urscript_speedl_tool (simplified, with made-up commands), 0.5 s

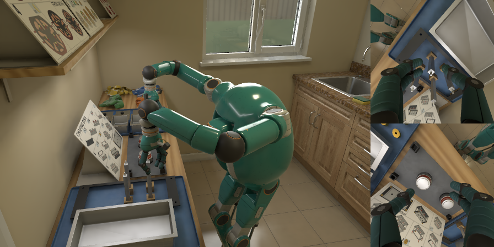R -186 581 1317, -1 100 -1, 83 0 -56, 71, tips 0 -45 145, 12 43 147, -12 43 147. L -127 580 827, 1 100 0, -63 0 -77, 38, tips 0 28 146, 12 -27 147, -12 -27 147. Base. Camera 775, -1 43 90, 100 1 0

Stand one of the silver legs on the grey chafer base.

right: speedl(in_tool([0.007, 0.008, -0.016, 0.00, 0.00, -0.11]), a=5)
right: rq_move(111)
right: set_thumb([0.000, 0.000, 0.000])
right: set_index([0.000, 0.000, 0.000])
right: set_middle([0.000, 0.000, 0.000])
left: speedl(in_tool([-0.055, 0.007, 0.005, 0.02, 0.00, -0.09]), a=5)
left: rq_move(179)
left: set_thumb([0.000, 0.000, 0.000])
left: set_index([0.000, 0.000, 0.000])
left: set_middle([0.000, 0.000, 0.000])
set_base([0.000, 0.000, 0.000])
